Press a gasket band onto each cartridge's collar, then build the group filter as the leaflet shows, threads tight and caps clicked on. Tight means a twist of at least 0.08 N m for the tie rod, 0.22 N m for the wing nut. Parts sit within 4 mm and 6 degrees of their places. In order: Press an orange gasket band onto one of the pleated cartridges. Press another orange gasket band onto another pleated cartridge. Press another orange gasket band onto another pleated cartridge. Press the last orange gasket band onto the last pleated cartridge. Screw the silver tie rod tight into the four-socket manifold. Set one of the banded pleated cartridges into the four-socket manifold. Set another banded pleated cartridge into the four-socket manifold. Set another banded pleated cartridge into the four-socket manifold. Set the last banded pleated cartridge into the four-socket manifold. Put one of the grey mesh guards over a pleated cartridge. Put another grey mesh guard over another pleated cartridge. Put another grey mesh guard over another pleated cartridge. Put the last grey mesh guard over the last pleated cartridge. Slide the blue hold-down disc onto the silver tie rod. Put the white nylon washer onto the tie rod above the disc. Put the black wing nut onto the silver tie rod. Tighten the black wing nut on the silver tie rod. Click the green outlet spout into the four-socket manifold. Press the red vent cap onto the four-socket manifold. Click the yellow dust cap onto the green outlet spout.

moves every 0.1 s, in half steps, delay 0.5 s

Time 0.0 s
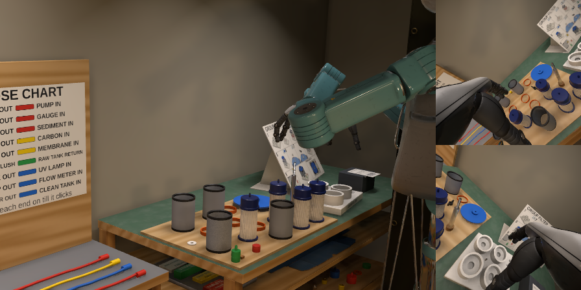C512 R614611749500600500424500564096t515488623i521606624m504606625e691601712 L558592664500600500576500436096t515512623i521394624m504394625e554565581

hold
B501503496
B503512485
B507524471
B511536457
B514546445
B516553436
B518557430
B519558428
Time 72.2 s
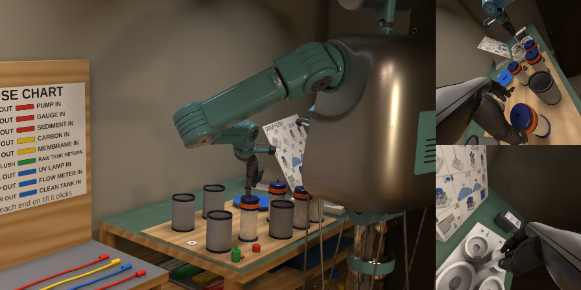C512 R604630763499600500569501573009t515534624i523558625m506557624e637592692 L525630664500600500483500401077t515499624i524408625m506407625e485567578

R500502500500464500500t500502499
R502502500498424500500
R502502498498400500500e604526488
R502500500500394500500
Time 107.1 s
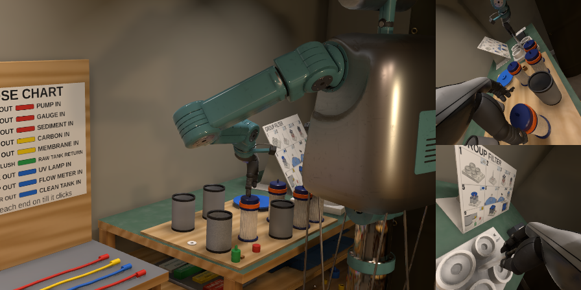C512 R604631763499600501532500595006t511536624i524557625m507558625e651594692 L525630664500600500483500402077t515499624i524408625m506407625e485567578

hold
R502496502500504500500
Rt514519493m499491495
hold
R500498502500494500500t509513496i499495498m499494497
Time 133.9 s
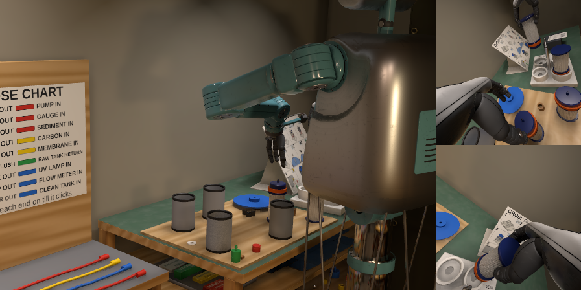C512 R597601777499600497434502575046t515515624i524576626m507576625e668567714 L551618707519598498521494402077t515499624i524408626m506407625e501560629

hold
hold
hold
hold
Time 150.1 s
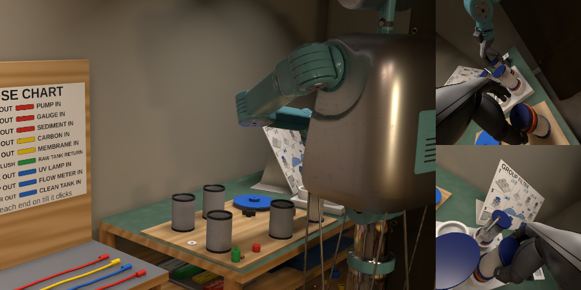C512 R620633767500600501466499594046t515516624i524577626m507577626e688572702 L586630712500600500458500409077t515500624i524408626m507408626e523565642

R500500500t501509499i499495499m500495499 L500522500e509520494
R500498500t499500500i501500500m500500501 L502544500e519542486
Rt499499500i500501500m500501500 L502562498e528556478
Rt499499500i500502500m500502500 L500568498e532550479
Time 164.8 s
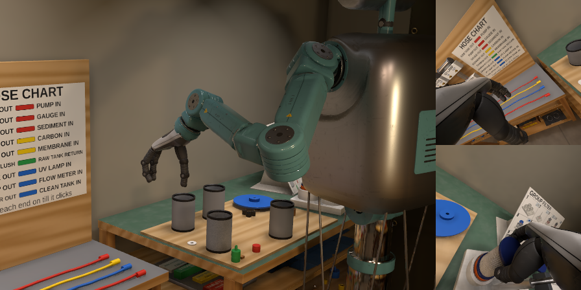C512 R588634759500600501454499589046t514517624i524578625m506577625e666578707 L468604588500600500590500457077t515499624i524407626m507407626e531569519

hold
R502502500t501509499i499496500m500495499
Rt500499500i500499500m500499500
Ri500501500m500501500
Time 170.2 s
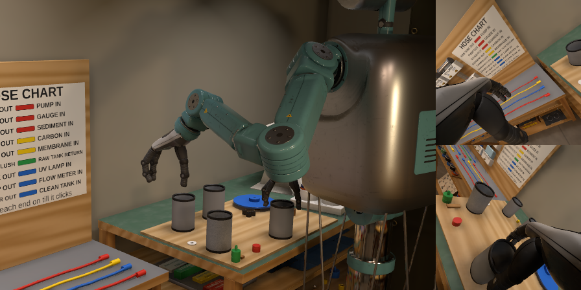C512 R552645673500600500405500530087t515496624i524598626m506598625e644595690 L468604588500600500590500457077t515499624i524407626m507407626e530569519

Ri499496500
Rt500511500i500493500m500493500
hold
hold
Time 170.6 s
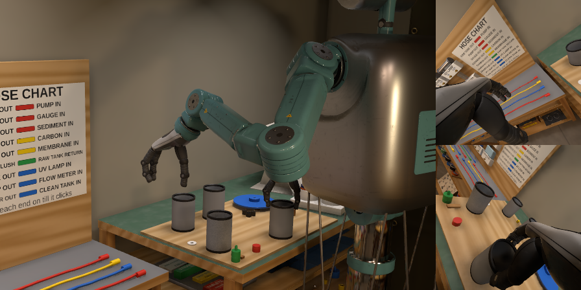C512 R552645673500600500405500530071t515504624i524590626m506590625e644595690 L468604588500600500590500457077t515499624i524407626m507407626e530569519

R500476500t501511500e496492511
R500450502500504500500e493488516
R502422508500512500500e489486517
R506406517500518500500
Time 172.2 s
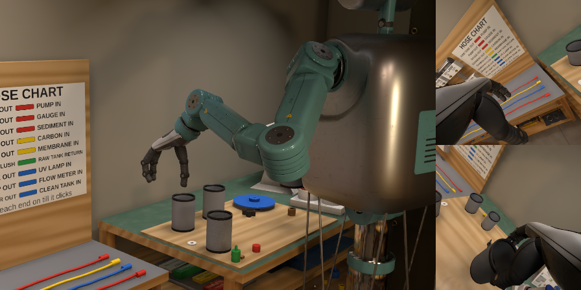C512 R563609699500600500419500559068t515505624i524589625m506588625e649585703 L468604588500600500590500457077t515499624i524407626m507407626e531569519

R540480598500522500500
R540478598500520500500
R540478598500520500500
R539480596502522500500
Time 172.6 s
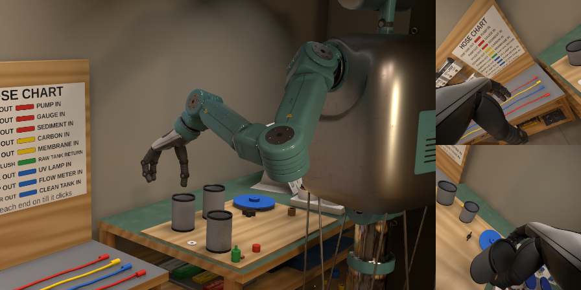C512 R570605717501600500428501569068t515505624i524589625m506588625e657579708 L468604588500600500590500457077t515499624i524407626m507407626e531569519

R538482588502520500500e513474513
R533484577502516502500
R522498553500512500500
R510512528500508500500
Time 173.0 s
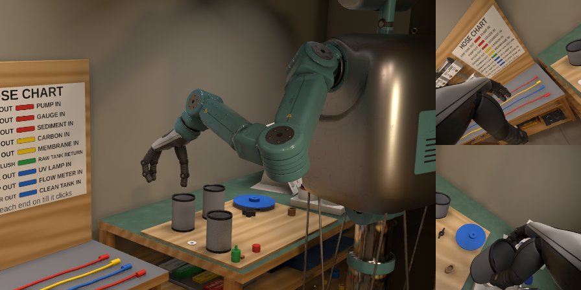C512 R578601738500600499439501579068t515505624i524589625m506588625e663573711 L468604588500600500590500457077t515499624i524407626m507407626e531569519

R504512509
R502506502502502500500
R500500500
hold
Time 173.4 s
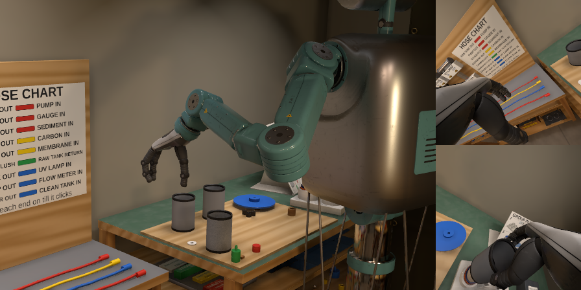C512 R587597758500600500451500587068t515505624i524589625m506588625e666568714 L468604588500600500590500457077t515499624i524407626m507407626e531569519

hold
hold
hold
R500514498
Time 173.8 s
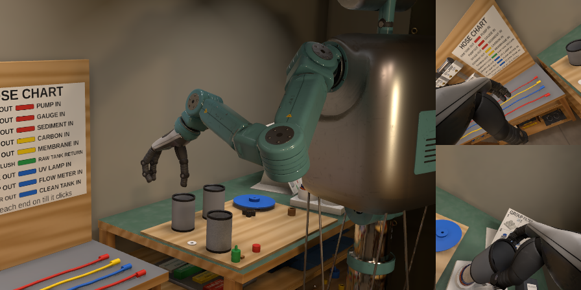C512 R588599760500600500454500589068t515505624i524589625m506588625e666568713 L468604588500600500590500457077t515499624i524407626m507407626e531569519

R500530498
R502542498
R502548498
R500568498
R500586498
R500592500
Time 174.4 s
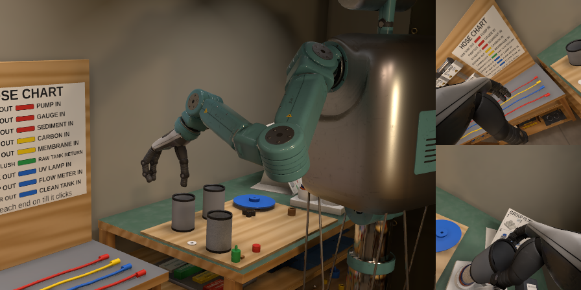C512 R588599760500600500454500589068t515505624i524589625m506588625e666569713 L468604588500600500590500457077t515499624i524407626m507407626e530569519

R500584500
R500564500
R500544500
R500522500
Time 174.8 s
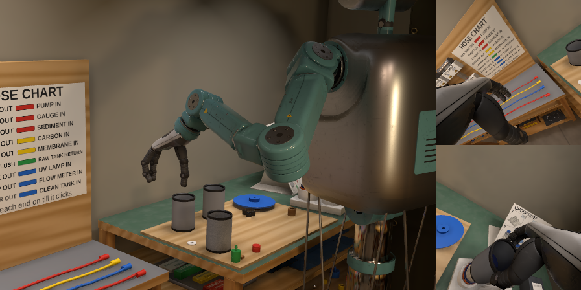C512 R588608760500600500454500589068t515505624i524589625m506588625e666573711 L468604588500600500590500457077t515499624i524407626m507407626e531569519

hold
hold
Rt501509500i499496500m500496499
Rt500503500i500499500m500498500
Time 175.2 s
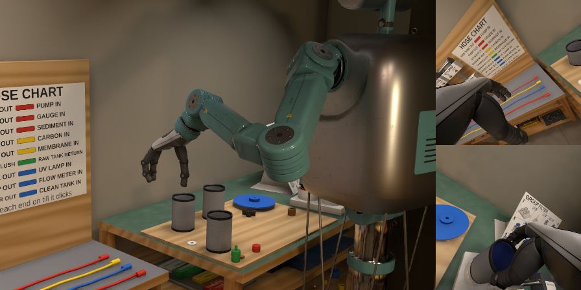C512 R588628759501600500454500589068t515505624i524589625m506588625e665579707 L468604588500600500590500457077t515499624i524407626m507407626e531569519

R500500500t500499500i500501500m500501500
Rt500499500i500501500m500501500
Rt500498500i500502500m500502500
Rt500498500i500503500m500503500
Rt500494500i500505500m500506500
R500496500t500494500i500505500m500506500
R500476500t500496500
R500452502
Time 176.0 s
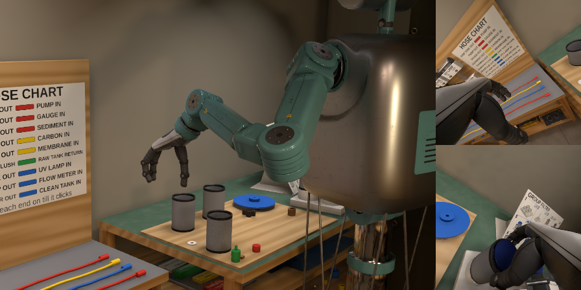C512 R588630759501600500454500589072t515503624i524591625m506590625e665579706 L468604588500600500590500457077t515499624i524407626m507407626e531569519

R502426502e511470520
R507412503t500498500i500502500m500502500
R511420506
R516442507498500500500t500499500m500501500
R511468506
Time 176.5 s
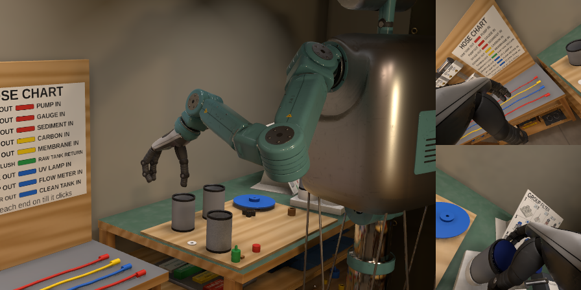C512 R588629759501600500454500589084t515497624i524596625m506596625e665579706 L468604588500600500590500457077t515499624i524407626m507407626e531569519

R505488503
hold
hold
B500500501
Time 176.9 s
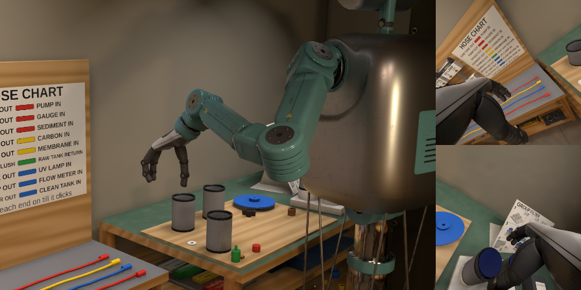C512 R589613760500600501454500589088t515495624i524598625m506598625e668573710 L468604588500600500590500457077t515499624i524407626m507407626e531569519

B500503508
B500509520
B500515535
B499520548
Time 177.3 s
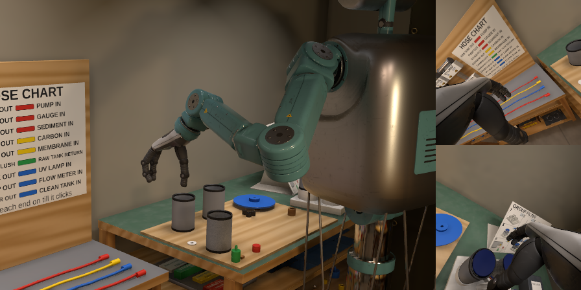C512 R591609761500600500454500589088t515495624i524598625m506598625e669571711 L468604588500600500590500457077t515499624i524407626m507407626e531569519

B499524559
B498527567
B498529571
B498530572
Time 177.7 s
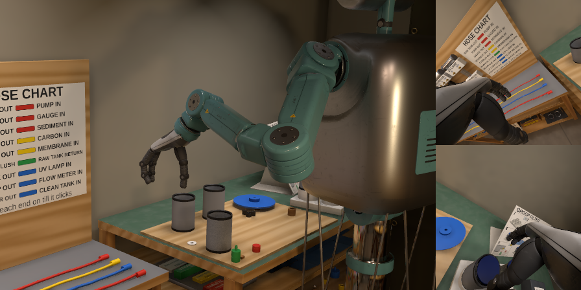C512 R586609760500600500452500587088t515495624i524598625m506598625e665571712 L468604584499600499592500460077t515499624i524407626m507407626e532569516

B498529570
B498526564
B499523556
B500518546
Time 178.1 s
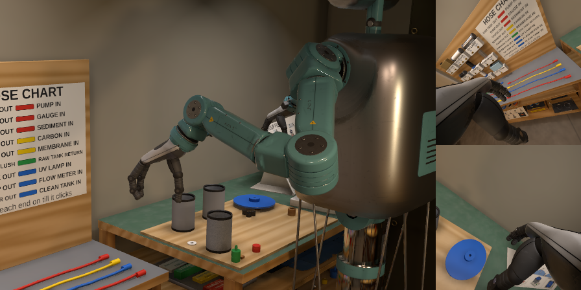C512 R547609745500600500435500576088t515495624i524598625m506598625e638571714 L466604549500600500598500479077t515499624i524407626m507407626e541569498

B500513533
B500507518
hold
hold
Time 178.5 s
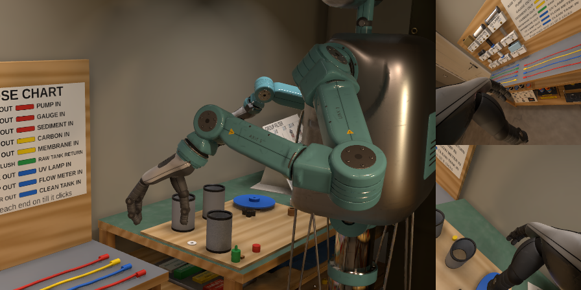C512 R514609724501600500422501563088t515495624i524598625m506598625e606571710 L471604517500600500600500497077t515499624i524407626m507407626e556569479

hold
hold
hold
hold
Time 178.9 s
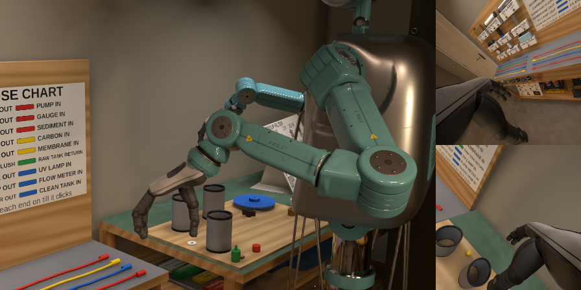C512 R497609710501600500416500554088t515495624i524598625m506598625e590571706 L476604500500600500600500507077t515499624i524407626m507407626e565569470

hold
R501520504
R501540504
R501564504
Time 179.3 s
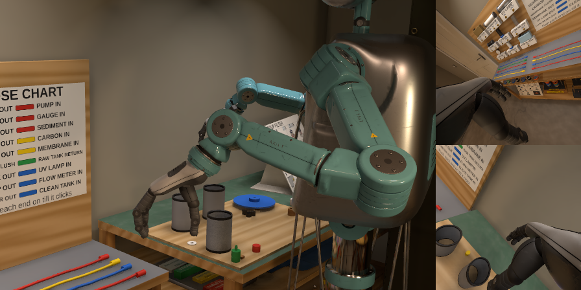C512 R498609711500600500416500554088t515495624i524598625m506598625e590571706 L476604500500600499600500507077t515499624i524407626m507407626e565569471

R501580504
R500590502
R500584500
R500566500
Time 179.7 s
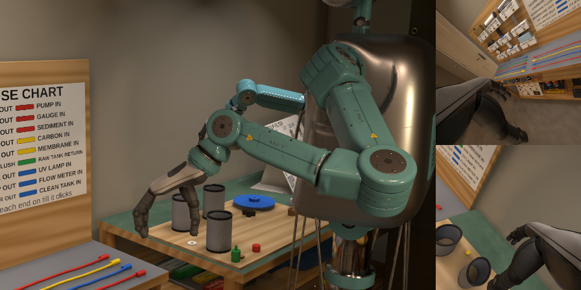C512 R498611711500600500416500554088t515495624i524598625m506598625e591572706 L476604500500600499600500507077t515499624i524407626m507407626e565569470

R502548500
R500524500500498502500
R500510500
R500500500
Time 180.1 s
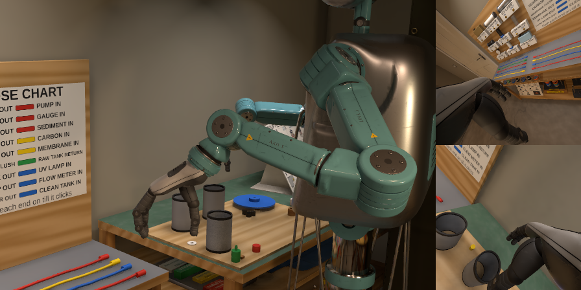C512 R498628711501600500416501554088t515495624i524598625m506598625e592577703 L476604500500600499600500507077t515499624i524407626m507407626e565569470

hold
hold
hold
R500518500
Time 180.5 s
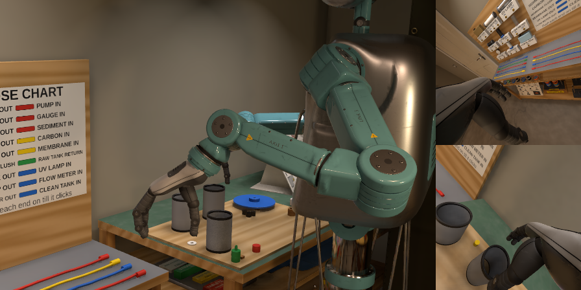C512 R498636711500600500416500554088t515495624i524598625m506598625e592580700 L476604500500600499600500507077t515499624i524407626m507407626e565569470

R502536502
R502542500
R500536500
R500524500
hold
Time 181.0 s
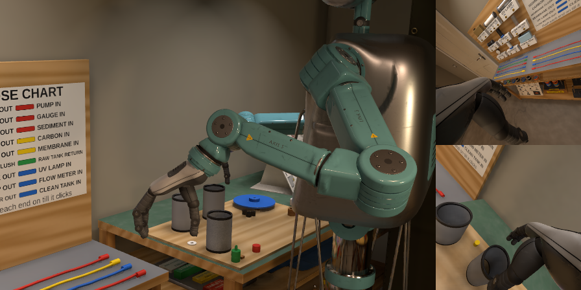C512 R498636712500600500416500554088t515495624i524598625m506598625e592580700 L476604500500600499600500507077t515499624i524407626m507407626e565569470

hold
Rt500503500i500496500m500497500
Rt500509500i500491500m500491500
Rt500512500i500487500m500488500
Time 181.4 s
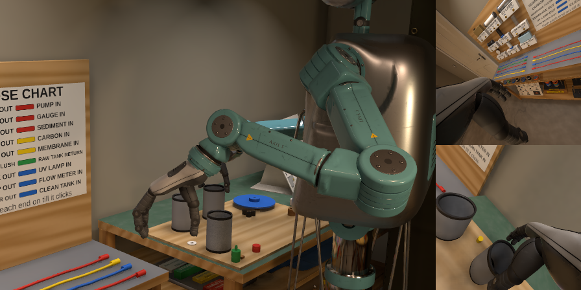C512 R498644712500600500416500554088t515495624i524598625m506598625e591583697 L476604500500600499600500507077t515499624i524407626m507407626e565569470

Rt500502500i500499500m500499500
Rt500506500i499498500m500498500
Rt500510501i499496501m500497500
Rt500512500i499493500m500494499
Ri500493500m500494500
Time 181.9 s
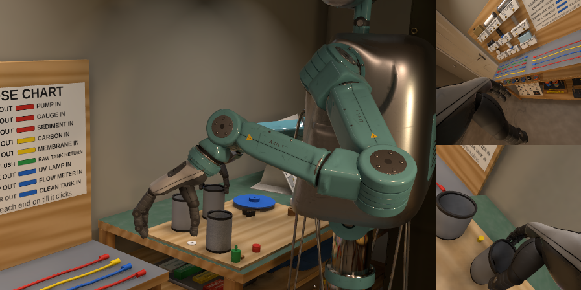C512 R498645712500600500416500554076t515501624i524592625m506593625e591583697 L476604500500600499600500507077t515499624i524407626m507407626e565569470

R500500500t501510500
hold
Rm500496500
hold
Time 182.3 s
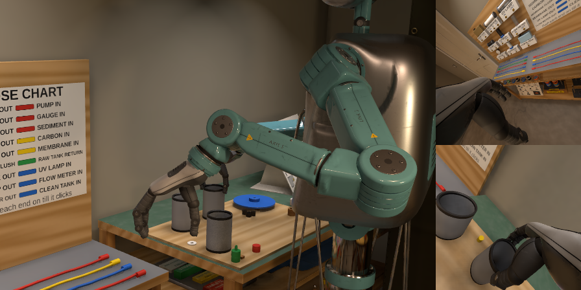C512 R498645712500600500416500554069t515505625i524590626m506590625e591583697 L476604500500600499600500507077t515499624i524407626m507407626e565569470

R500486500500502498500
R500462500495506497500
R498432502489514496500e495474522
R501410504482524492500
R510396506477530489500
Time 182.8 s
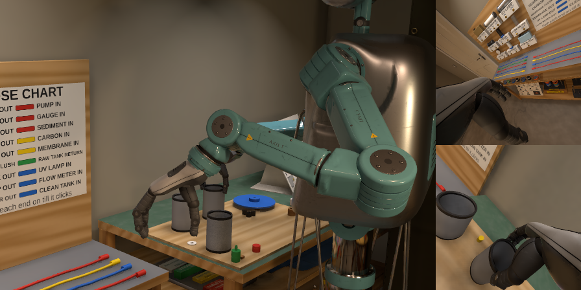C512 R498645712500600500416500554069t515505625i524589625m506589625e591583697 L476604500500600499600500507077t515499624i524407626m507407626e565569470

R522394507473532488500
R541400511472534486500
R560410513472534486500
R578424518472534486500
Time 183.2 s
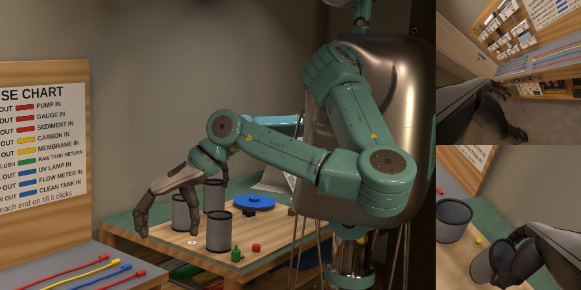C512 R498637711501600496418503558069t515505625i524589625m506589625e591581699 L476604500500600499600500507077t515499624i524407626m507407626e565569470

R588436520473534488500
R597450522473534488500
R604464524473532488500
R604476526482520494500
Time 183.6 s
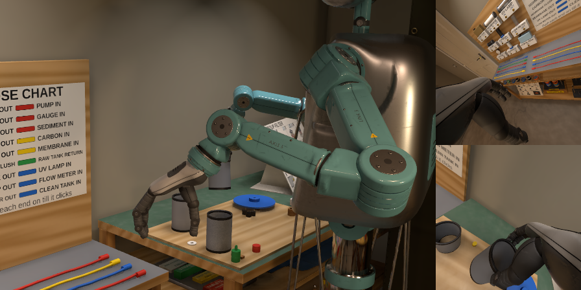C512 R503616712506597478434521572069t515505625i524589625m507589625e589574704 L476604500500600499600500507077t515499624i524407626m507407626e565569470

R600486527499496506500e623438518
R591490525512480516500e639392519
R569494518514478515500e614364514
R550498512511484512500e570334509
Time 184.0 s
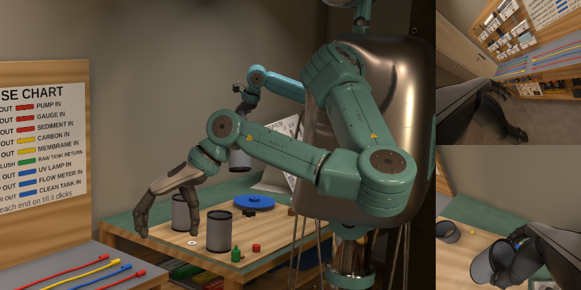C512 R520602715506590458456540580069t515505625i524589625m507589625e599568710 L476604500500600500600500507077t515499624i524407626m507407626e565569470

R537502510508486510500e529320500 Le500500500
R537502512506486511500e506334489
R539504510506486511500e504380481
R562504519512482516500e520406469
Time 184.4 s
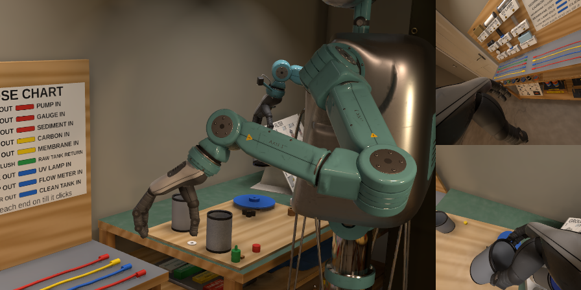C512 R541598721503589455456541580069t515505625i524589625m507589625e623554713 L476604500500600500600500507077t515499624i524407626m507407626e565569470

R586508526517474523500
R588506530519474522500e539442461
R573502525516478517500e548488469
R558502524513480513500
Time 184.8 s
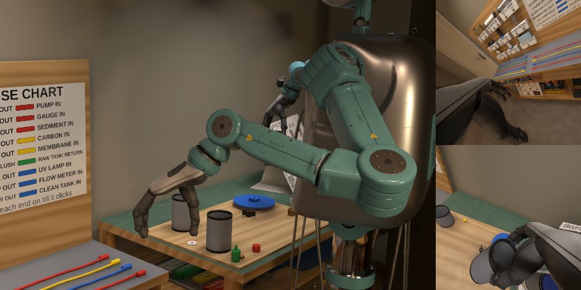C512 R550599723501592462443532576069t515505625i524589625m507589625e632520714 L476604500500600499600500508077t515499624i524407626m507407626e565569470

R556502523513480512500
R558502520511470506500e573556468
R558500520513460501500e559556471
R557496524514452499500
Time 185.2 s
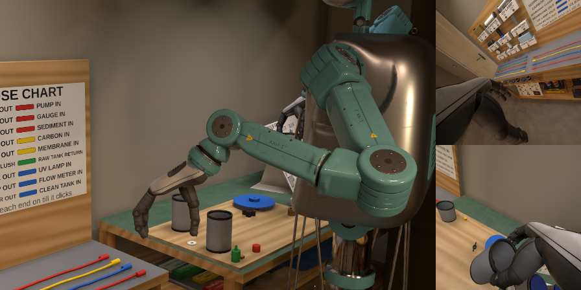C512 R565600728493596472429515568069t515505625i524589625m507589625e637503706 L476604500500600500600500507077t515499624i524407626m507407626e565569470

R564490529516446499500
R573486533518440498500
R578484536518438498500
R576484537518440498500
